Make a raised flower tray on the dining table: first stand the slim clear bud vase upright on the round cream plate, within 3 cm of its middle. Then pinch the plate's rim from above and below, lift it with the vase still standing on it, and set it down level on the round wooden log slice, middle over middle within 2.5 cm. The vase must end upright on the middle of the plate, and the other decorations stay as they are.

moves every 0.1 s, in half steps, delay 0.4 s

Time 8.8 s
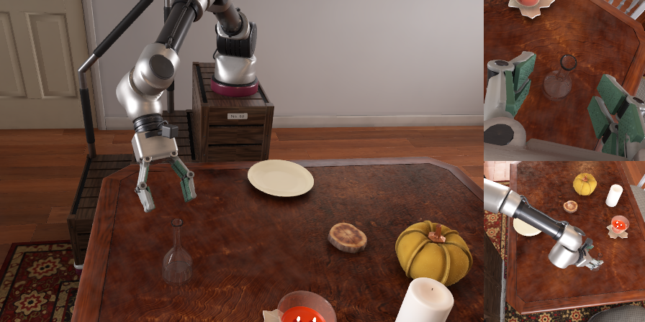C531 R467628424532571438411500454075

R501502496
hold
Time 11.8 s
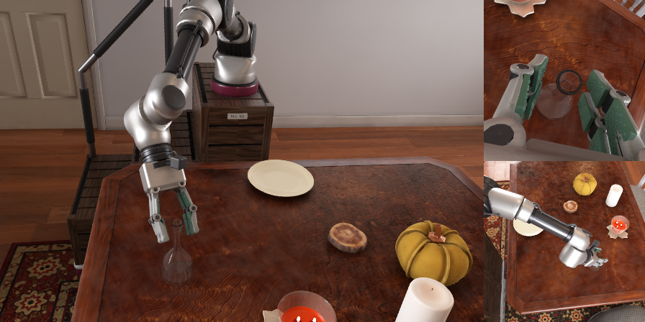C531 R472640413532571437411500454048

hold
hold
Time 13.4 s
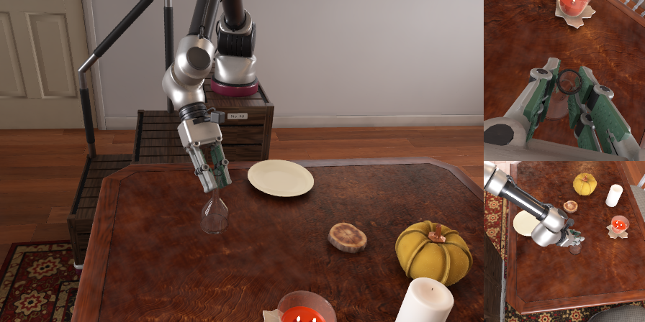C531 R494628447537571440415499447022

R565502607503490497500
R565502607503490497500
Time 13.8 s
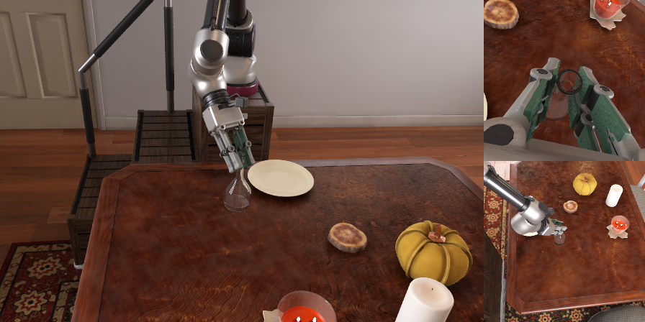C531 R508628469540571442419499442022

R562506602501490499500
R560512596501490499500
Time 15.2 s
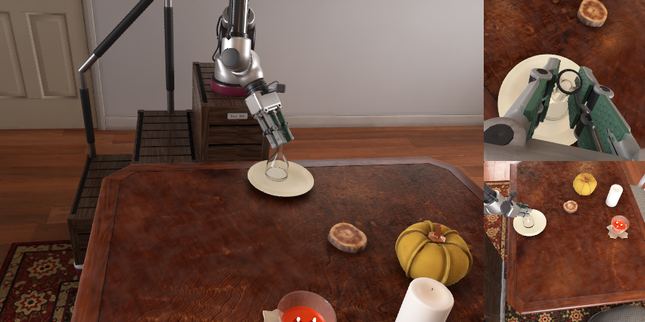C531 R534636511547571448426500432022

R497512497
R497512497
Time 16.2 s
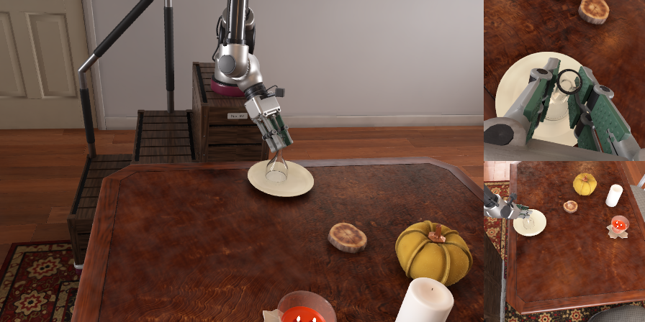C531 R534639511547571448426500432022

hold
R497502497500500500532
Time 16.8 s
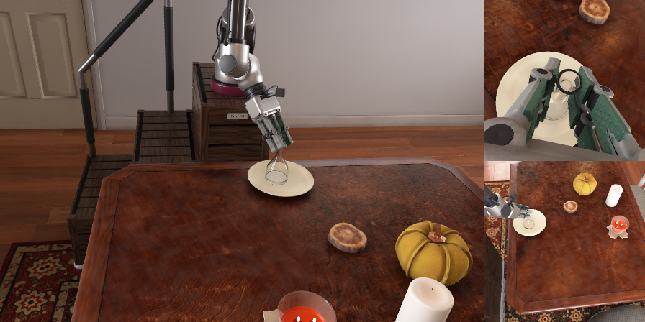C531 R535639511547571448426500432022

hold
hold
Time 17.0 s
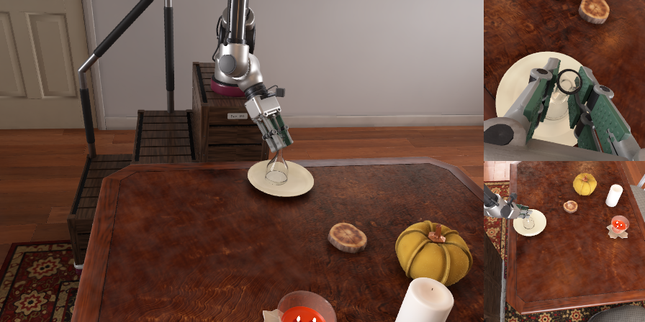C531 R535639511547571448426500432025

hold
hold
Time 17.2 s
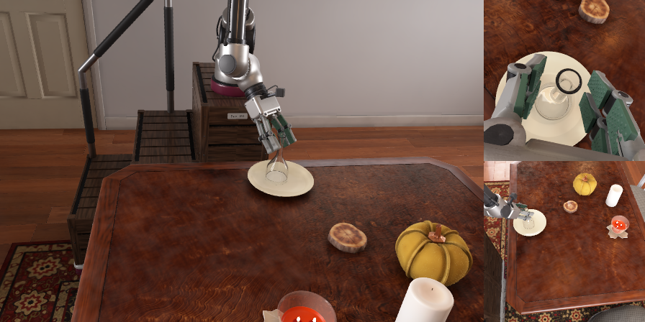C531 R534639511547571448426500432055

hold
hold
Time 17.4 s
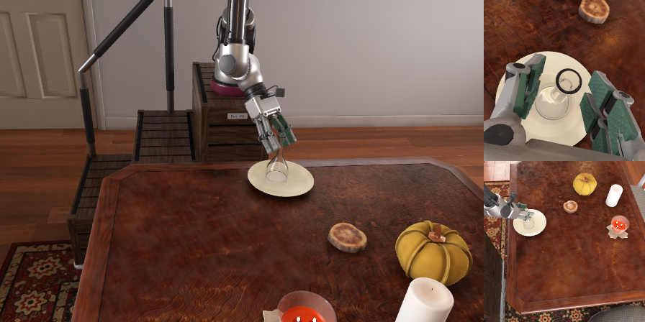C531 R534639511547571448426500432055

R499500499
hold
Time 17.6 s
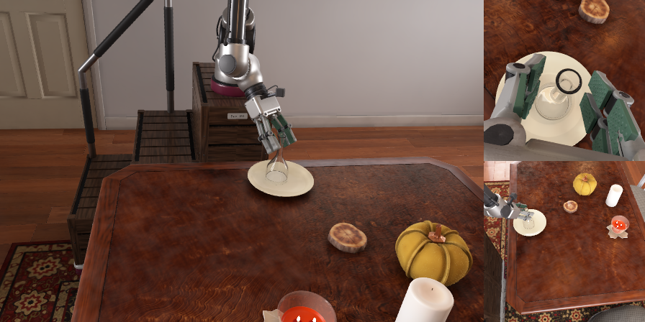C531 R534639511547571448426500432055

hold
hold
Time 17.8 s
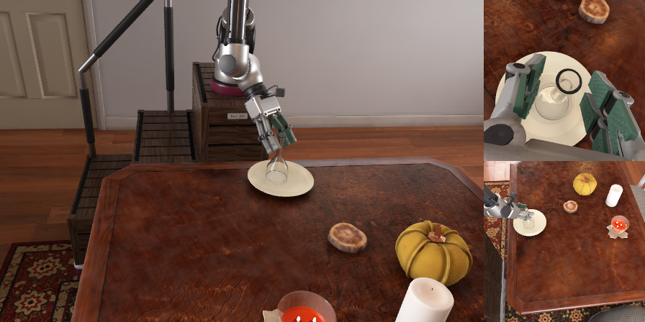C531 R534639511547571448426500432055

R493494501503502497500
R483484511506506492497
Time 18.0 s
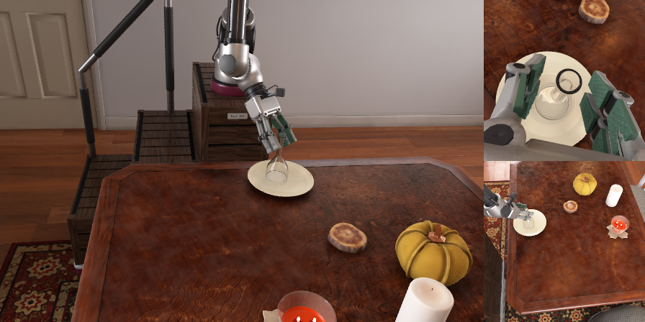C531 R535639511547571448426500432055

R466474526514514480500
R453472533521522470491
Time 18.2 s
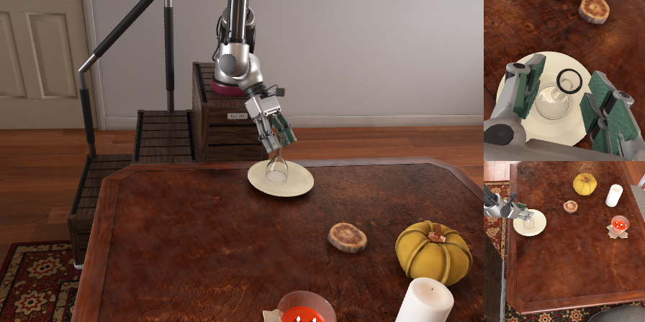C531 R535639511547571448426500432055

R448492533528530463500
R449518526534532460482
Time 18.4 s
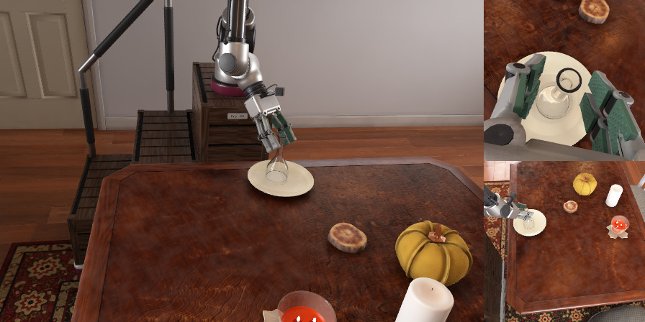C531 R533637513548571449425503434055

R451542516537532460500
R453554510537532460492
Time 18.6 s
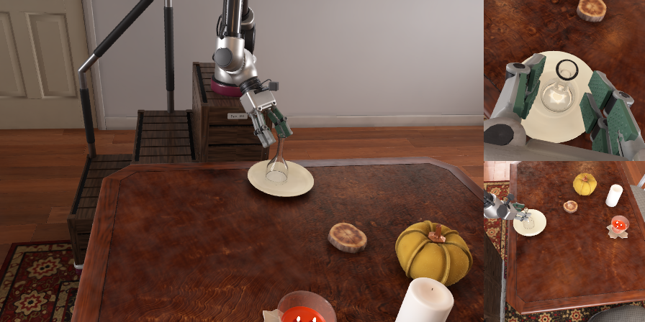C531 R530635515550570449422511438055

R456562507540530460500
R459564507540530460494
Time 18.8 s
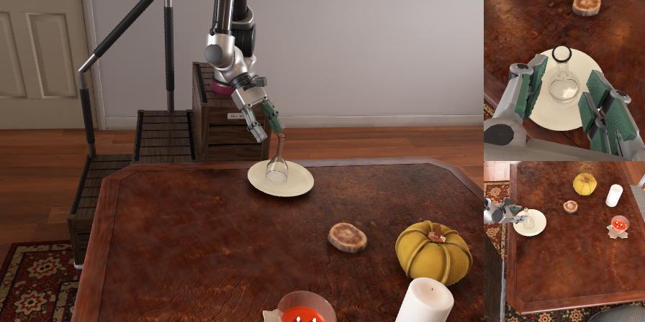C531 R525634519554568450419527448041

R463564506541528462500
R470564504542528463500
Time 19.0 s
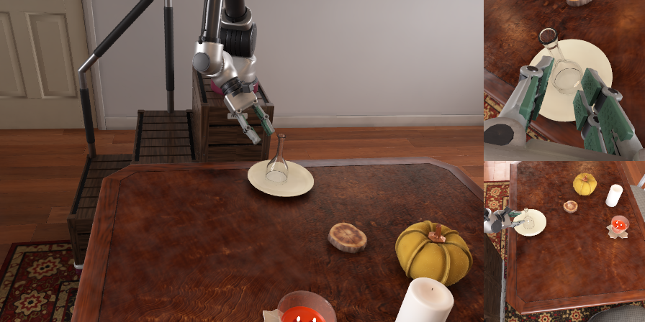C531 R519640521559565453420549466029

R483566500545524466500
R493562496542522469500
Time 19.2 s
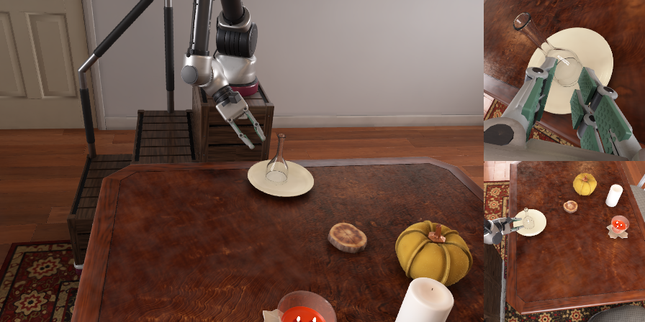C531 R516644522563563455424560477026

R500548494532518479500
R501534496521512487497
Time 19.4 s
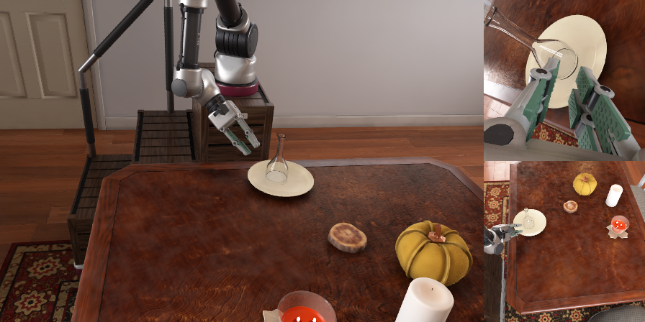C531 R512652523568559457434575498023

R503518497510506493500
hold
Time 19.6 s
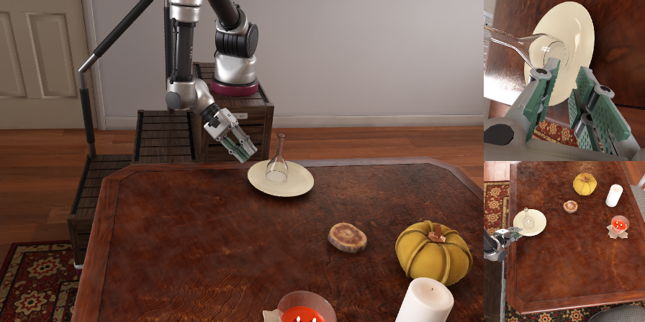C531 R511657523571558460441580511023

hold
hold
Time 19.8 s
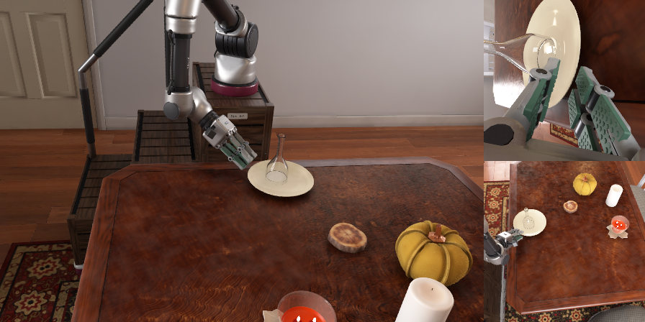C531 R512662523573556462449583524023

hold
R499504499
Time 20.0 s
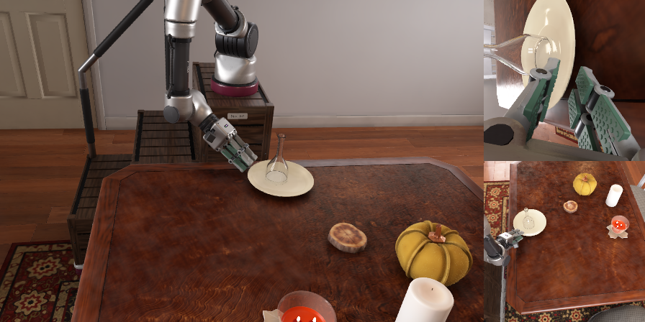C531 R512663523574556462451583526023

R499508499
R499510499
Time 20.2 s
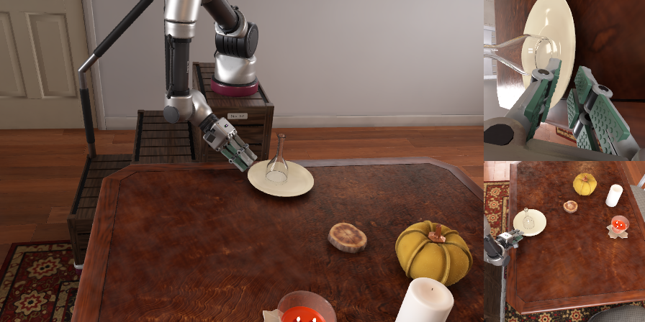C531 R512663523574556462451583526020

R499510499
R500510500
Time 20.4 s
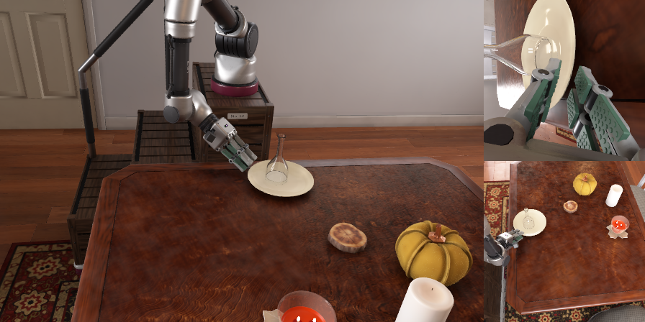C531 R512663523574556462450583525020

R499512499
R500514497
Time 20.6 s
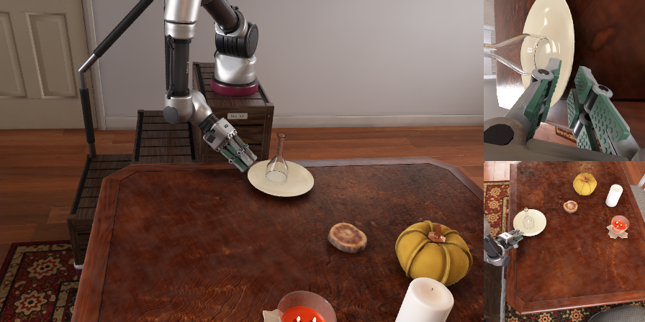C531 R512663523574556462450583525020

R500514497
R499514499
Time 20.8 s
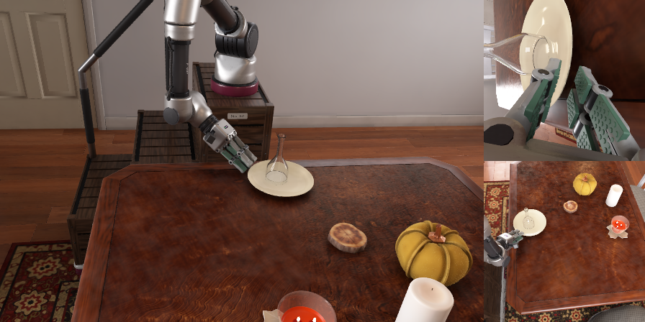C531 R512664523574556462450583525020

R500502497
R500500497
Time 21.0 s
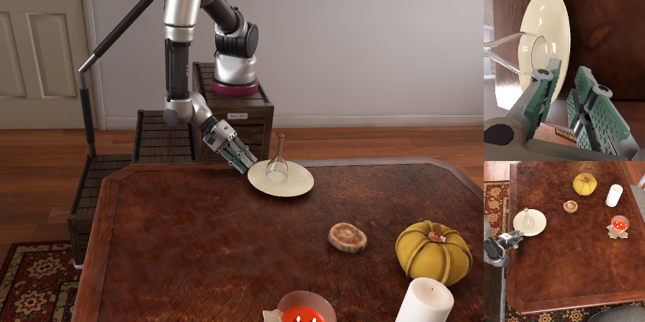C531 R512665523574556462451583525020

hold
hold
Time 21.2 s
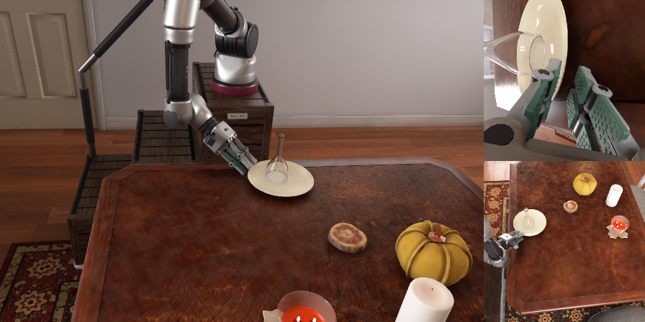C531 R512666523574556462451583525019

hold
hold
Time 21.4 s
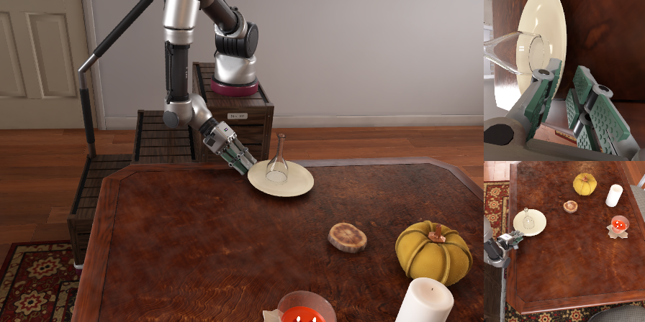C531 R512666523574556462450583525020

R510504493
R520504489
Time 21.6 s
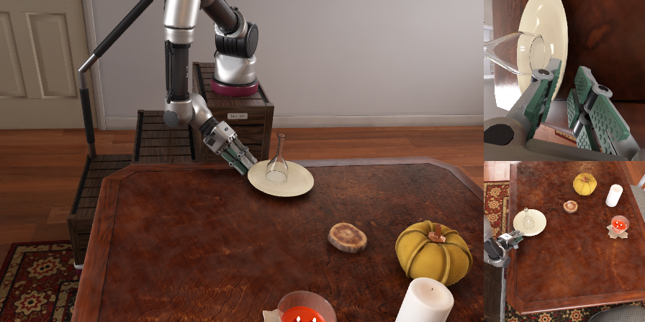C531 R512666523574556462450583525020

R525504486
R524504484
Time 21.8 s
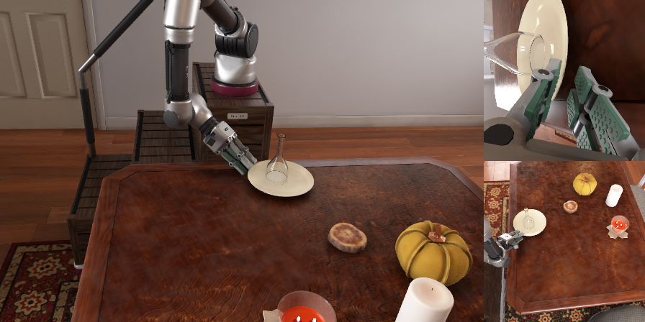C531 R512666523574556462451583525020

R520504486
R514504489
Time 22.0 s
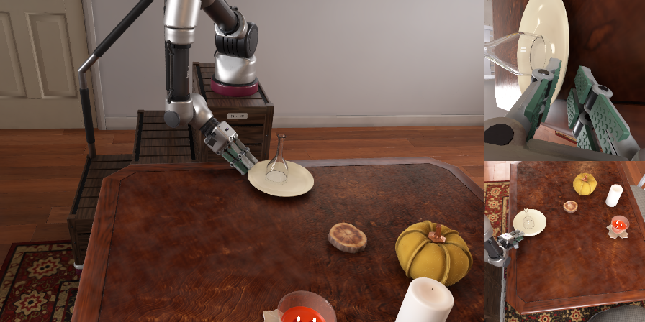C531 R514666522574556462450583525020

R508504494
hold
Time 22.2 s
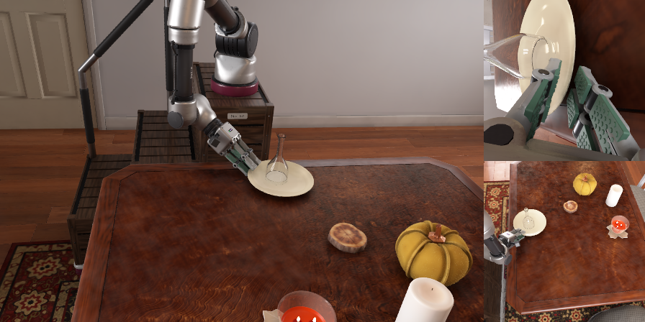C531 R516666521574556462450583525020

hold
hold
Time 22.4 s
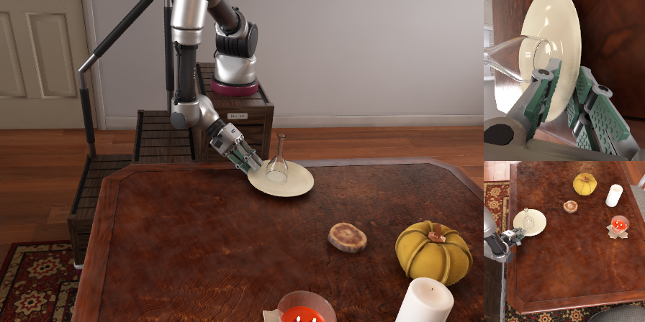C531 R518666520574556462450583526020

R500504497500500500480
hold
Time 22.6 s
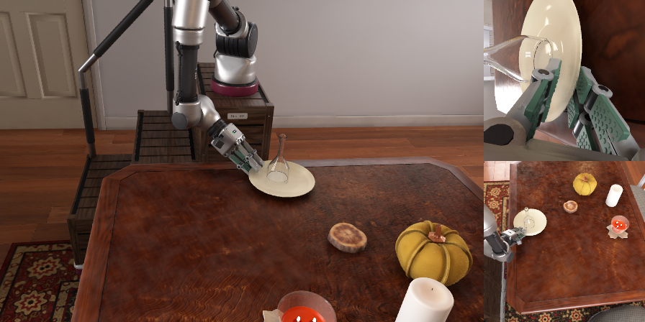C531 R518666520574556462450583525020

hold
hold
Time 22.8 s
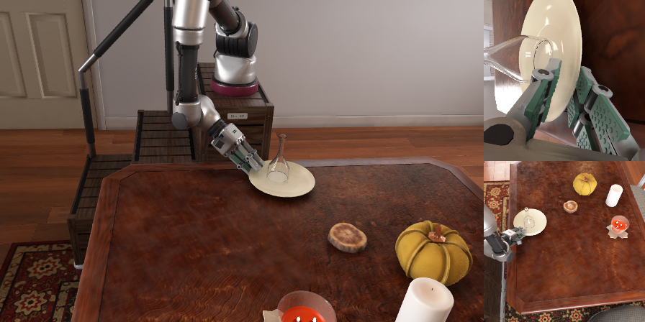C531 R518666520574556462450583525020

hold
hold
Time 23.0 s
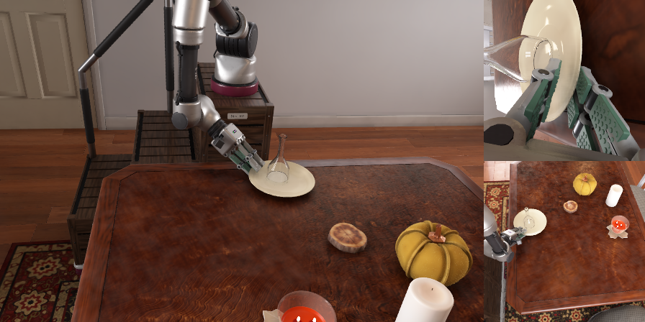C531 R518666520574556462450583525020

R500502497499500496500
R497502497494500486500
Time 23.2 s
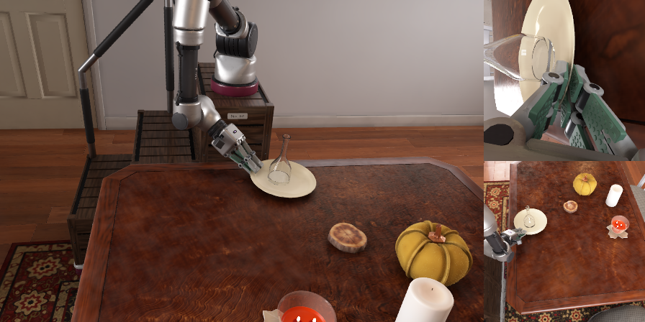C531 R519666520574556462450583525005

R497500497489500475500
R497500497484500467500
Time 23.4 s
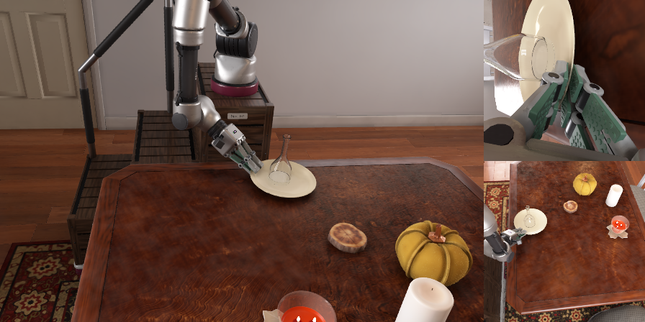C531 R519666520574556462450583525005

R500498497484500465500
R500494497483500463500
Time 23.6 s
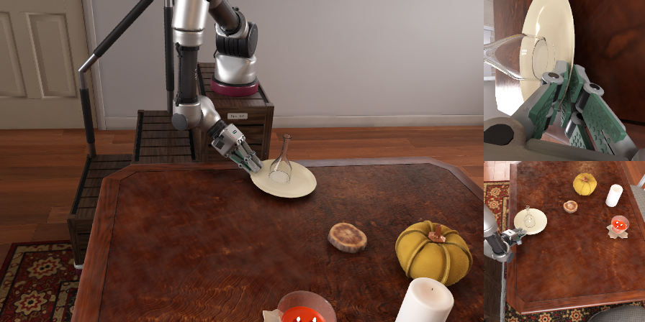C531 R519666520575554462452584525005

R500492497483500466500
R500492497486502472500
